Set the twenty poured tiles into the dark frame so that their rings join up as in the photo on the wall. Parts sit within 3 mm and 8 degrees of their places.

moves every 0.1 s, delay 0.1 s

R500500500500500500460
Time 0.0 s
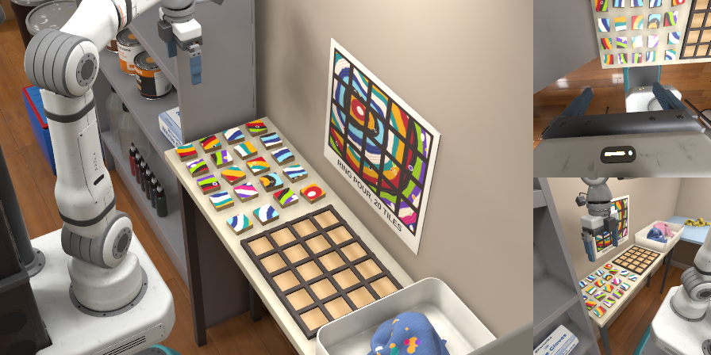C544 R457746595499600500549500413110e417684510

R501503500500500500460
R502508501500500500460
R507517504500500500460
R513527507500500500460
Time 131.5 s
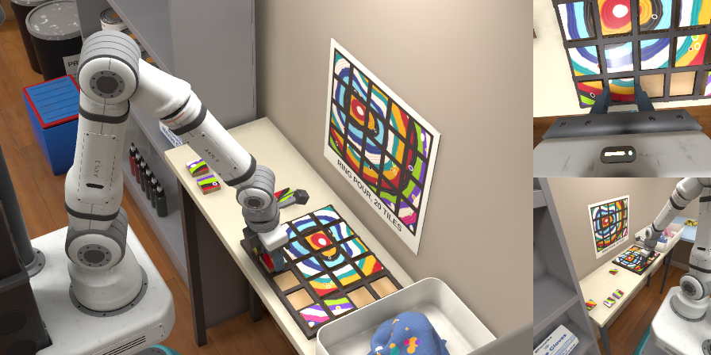C544 R505816517515599508547500412043e436686509

R499491499
R499487502499501501500
R498485506499503501500
R495485515499507502500
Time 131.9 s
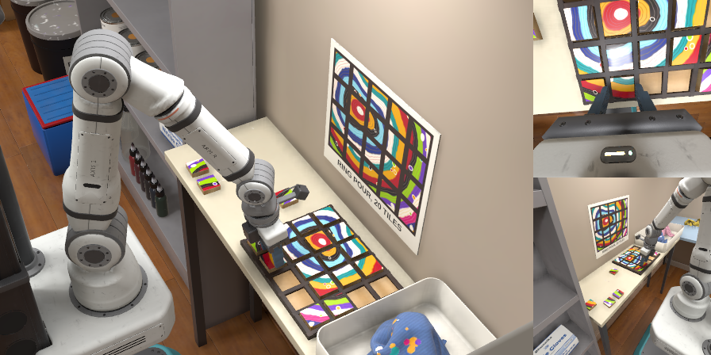C544 R504812518514599507546500411047e433685509

R489486527499513504500
R484490539498518507500
R481495547498522509500
R480498551498524509500
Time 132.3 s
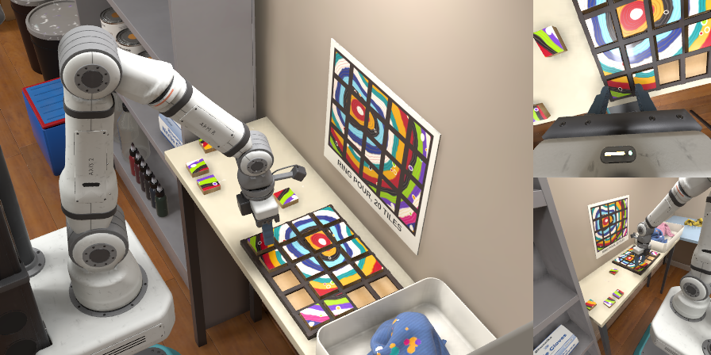C544 R499807531508600502526500403047e428685511

R479499553499524510500
R479500553501525510500
R479500553502525510500
R478500553503525510500
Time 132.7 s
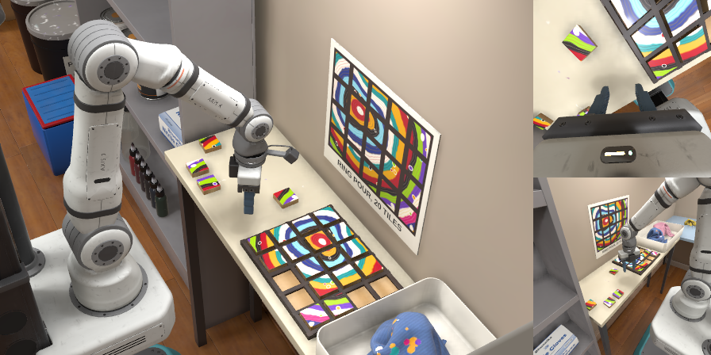C544 R491807554494600500489500401047e433686517

R478501554503525510500
R479501553504525510500
R479500553505525509500
R479500553506525508500
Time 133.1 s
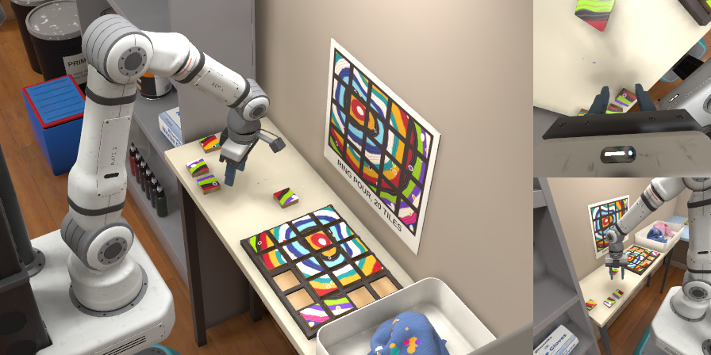C544 R481807577482598508454499411047e437687525

R479500554507525508500
R479501554508525508500
R479503553508525507500
R481505549508523506500
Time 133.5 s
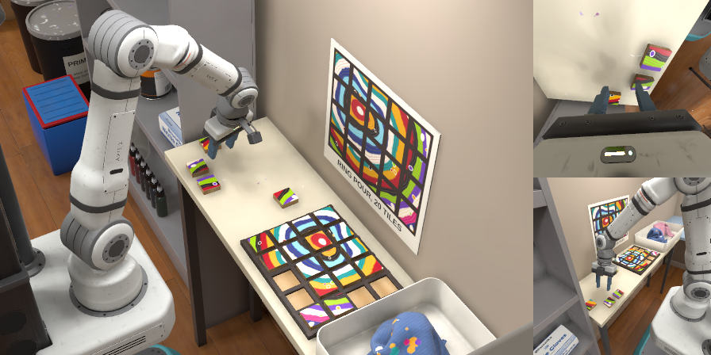C544 R473807600478594524425499434047e439689532

R484507542508519504500
R488507531506514503500
R493506518504509502500
R498504509502505501500
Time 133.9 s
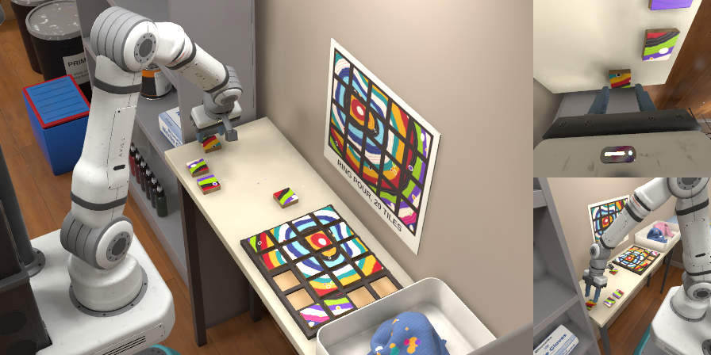C544 R466810616480591537411499455047e438691539

hold
hold
hold
R501506500500500500509
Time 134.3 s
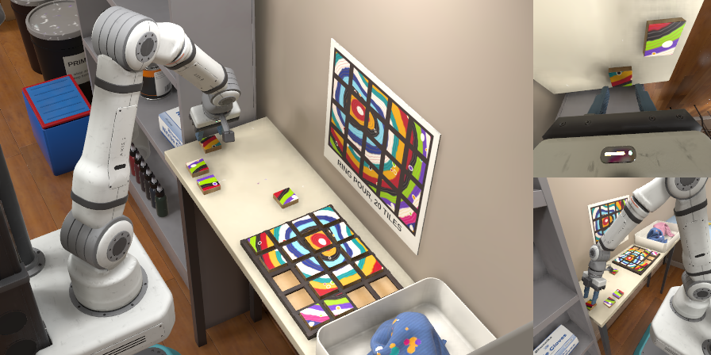C544 R466811617481590539409499458047e439692540

R501512500
R500514500
R500512500
R500509500
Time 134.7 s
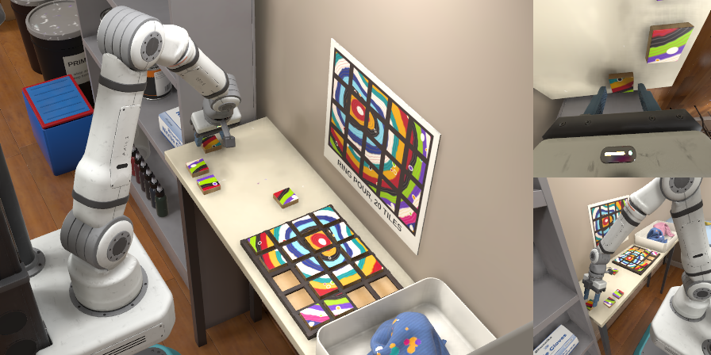C544 R466815617481590539409499458056e440693542

R500506500
hold
hold
hold
R500500500500500499479
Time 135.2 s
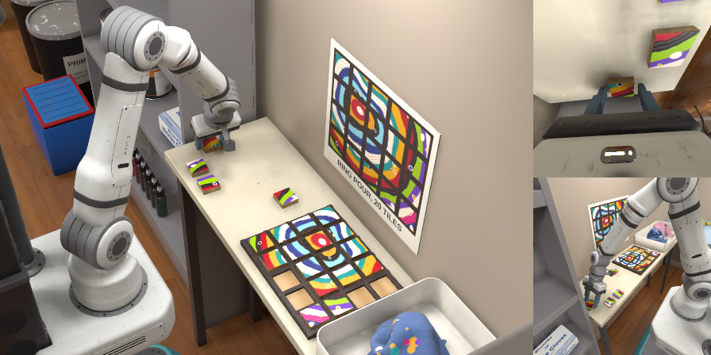C544 R466818617481590539409499458056e442694544

hold
hold
hold
hold
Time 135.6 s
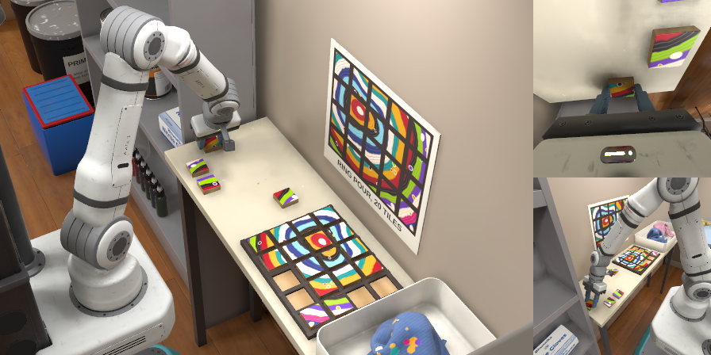C544 R466818617482590539409500458043e441694544

hold
R500497500
R500491500500500500490
R501485497500499500500
R503482493500497500500
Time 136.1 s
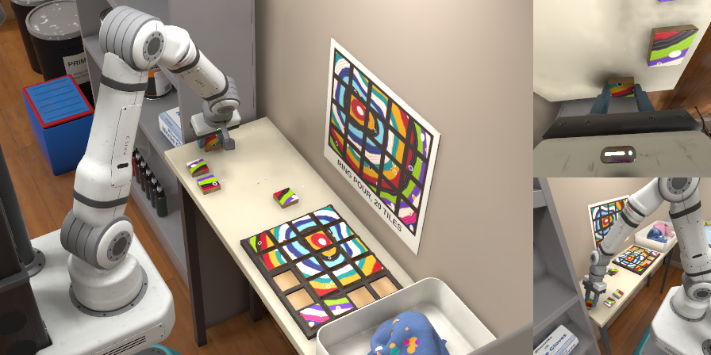C544 R466815617482590539410500457043e440692542

R506483484500493501500
R511484473500489500500
R517488461500484500500
R520493452500480500500
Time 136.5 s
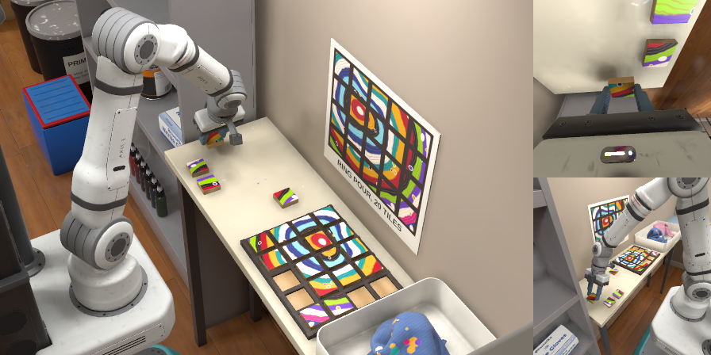C544 R469809610478590537414500449043e439690536

R521498448500478500500
R522500447499478500500
R522501447499478500500
R522501447499477500500
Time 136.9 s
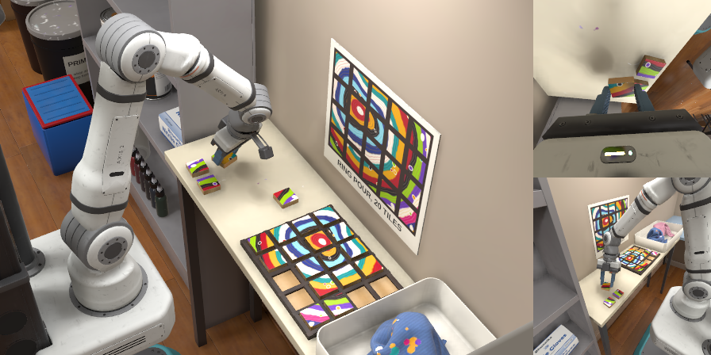C544 R478807589467590530434501425043e443690529

R522501446499477500500
R522500446499477500500
R523501447499477499500
R522501447499477499500
